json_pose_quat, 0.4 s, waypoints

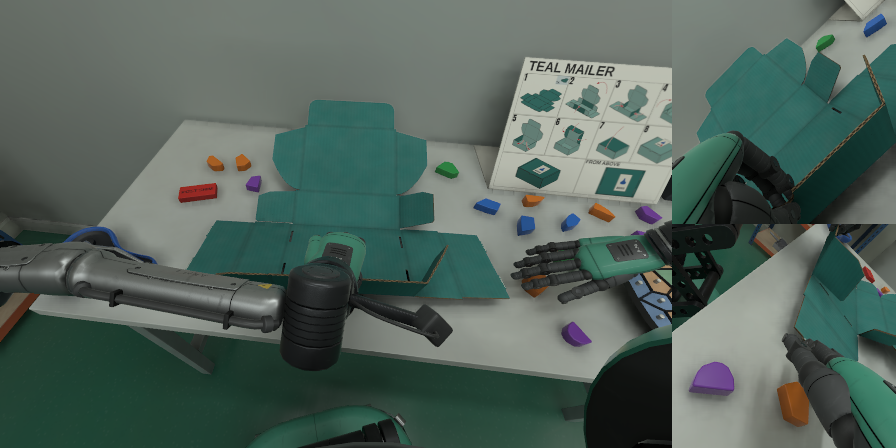R 262 -514 33, 0 -4 -100, 32 95 -3, 30, tips 56 104 75, 26 143 97, 4 154 102, -18 144 97, -40 123 85. L 333 -90 109, 13 -3 -99, -90 42 -13, 0, tips 16 -40 123, 22 -53 125, 5 -51 124, -13 -48 121, -27 -50 110. Base. Head -13 44. Camera 134 -19 508, 61 -16 -78, -22 -97 3
{"right": {"position": [0.262, -0.514, 0.033], "rotation": [0.005, 0.160, 0.987, -0.018], "gripper": 0.030, "thumb": [0.056, 0.104, 0.075], "index": [0.026, 0.143, 0.097], "middle": [0.004, 0.154, 0.102], "ring": [-0.018, 0.144, 0.097], "little": [-0.040, 0.123, 0.085]}, "left": {"position": [0.333, -0.090, 0.109], "rotation": [0.050, -0.538, 0.840, -0.047], "gripper": 0.000, "thumb": [0.016, -0.040, 0.123], "index": [0.022, -0.053, 0.125], "middle": [0.005, -0.051, 0.124], "ring": [-0.013, -0.048, 0.121], "little": [-0.027, -0.050, 0.110]}, "base": [0.000, 0.000, 0.000], "head": [-0.225, 0.767]}

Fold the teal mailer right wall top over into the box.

{"right": {"position": [0.263, -0.507, 0.009], "rotation": [0.006, 0.160, 0.987, -0.020], "thumb": [0.056, 0.104, 0.074], "index": [0.027, 0.144, 0.096], "middle": [0.004, 0.154, 0.101], "ring": [-0.018, 0.145, 0.098], "little": [-0.040, 0.123, 0.084]}, "left": {"position": [0.333, -0.089, 0.108], "rotation": [0.049, -0.538, 0.840, -0.051], "thumb": [0.019, -0.072, 0.105], "index": [0.019, -0.031, 0.113], "middle": [0.005, -0.042, 0.119], "ring": [-0.012, -0.044, 0.119]}, "head": [-0.222, 0.767]}
